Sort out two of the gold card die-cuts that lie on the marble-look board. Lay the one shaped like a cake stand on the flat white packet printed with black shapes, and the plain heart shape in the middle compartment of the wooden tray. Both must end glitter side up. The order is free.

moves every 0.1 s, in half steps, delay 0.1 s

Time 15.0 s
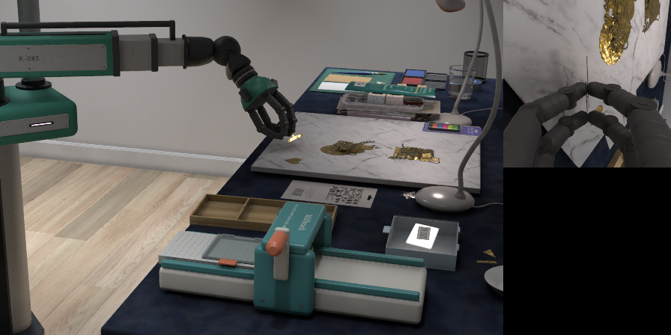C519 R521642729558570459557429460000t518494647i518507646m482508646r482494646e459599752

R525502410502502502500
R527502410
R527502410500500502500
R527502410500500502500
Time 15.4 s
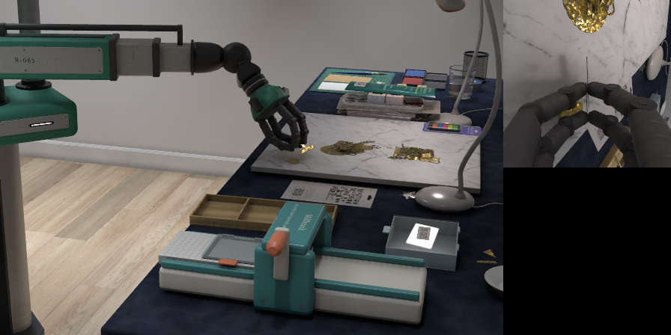C519 R526643709557571460558430459000t518494647i518507646m482508646r482494646e465599735

R527502410502500502500
R527502410502500502500
R525502410
R525502410500500502500
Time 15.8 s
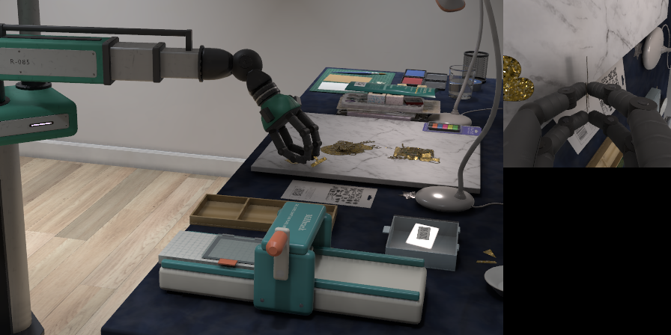C519 R532643689556573461559431458000t518494647i518507646m482508646r482494646e472599718

R527502410502500502500
R526502412502500502500
R521502425
R514500443500500502500
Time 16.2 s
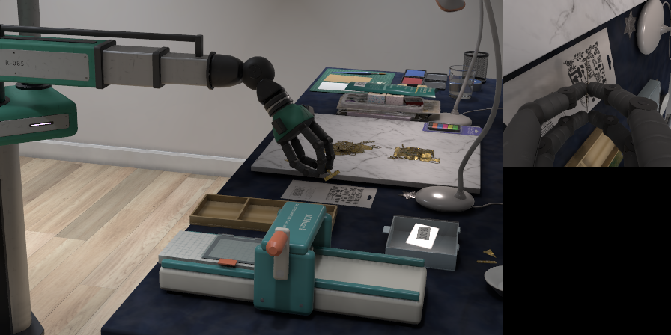C519 R538644669556574462560433457000t518494647i518507646m482508646r482494646e478599700

R508500469
hold
hold
hold
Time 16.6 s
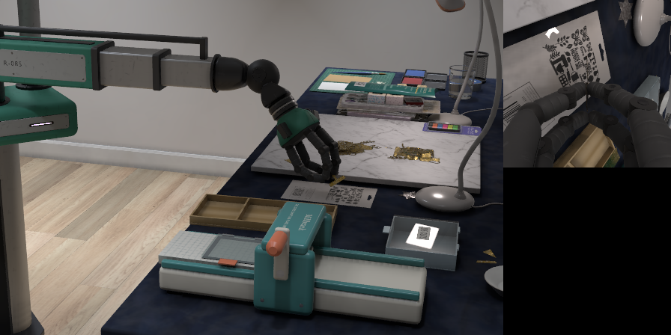C519 R539644663555574462561433458000t518494647i518507646m482508646r482494646e481599693

R500512500505502508500
R502524498511502517500
R504526498513500519500
R502524500513500517500
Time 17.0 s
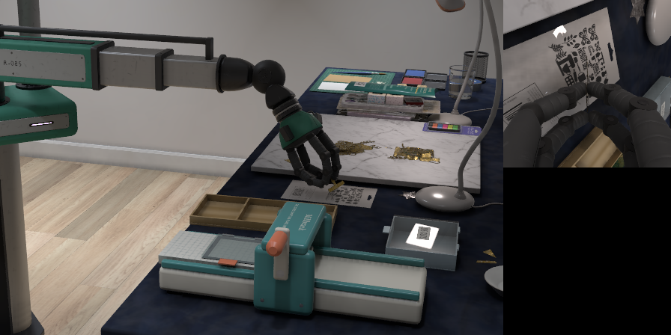C519 R539648663549580465565440454000t518494647i518507646m482508646r482494646e484599691

hold
R500504500
hold
hold
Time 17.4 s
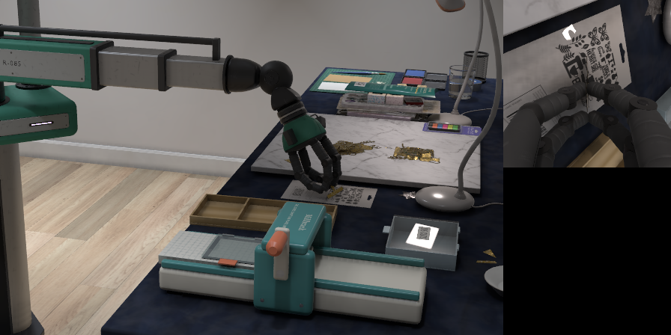C519 R539650663544584469569446451000t518494647i518507646m482508646r482494646e488599689

Rt500501500r500503499
R498500502i500499500m500499500r500501500
R496498502t500499500i500501500m500501500r500499500
R494496504498500498500t500498500i500503500m500502500r500498500
R491494507496500496500t500497500i500504500m500504500r500496500
